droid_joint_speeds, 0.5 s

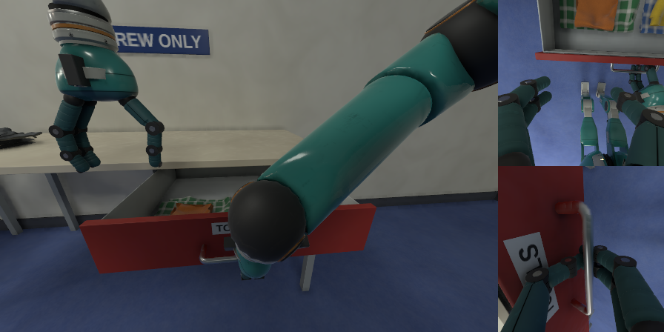R joints 99 33 -109 113 -151 76 125, 457 -37 691, 58 1 -82, -82 1 -58, 0, tips 0 0 140, 12 6 145, -12 6 145. L joints 131 67 -109 113 -74 67 -25, 464 167 904, 1 0 -100, -1 -100 0, 84, tips 0 51 145, 12 -50 147, -12 -50 147. Torso joints 413. Base. Head -6 20. Camera 193 -9 984, 93 -9 -34, -10 -99 0

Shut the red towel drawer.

[0.04, 0.03, 0.05, -0.36, 0.14, -0.31, -0.27, 1.00, 0.000, 0.002, 0.000, 0.000, -0.002, 0.000, 0.000, -0.002, -0.002, 0.00, 0.00, 0.00, 0.00, 0.00, 0.00, 0.00, 0.33, 0.000, 0.000, 0.000, 0.000, 0.000, 0.000, 0.000, 0.000, 0.000, 0.000, 0.000, 0.000, 0.000, 0.00, 0.00]
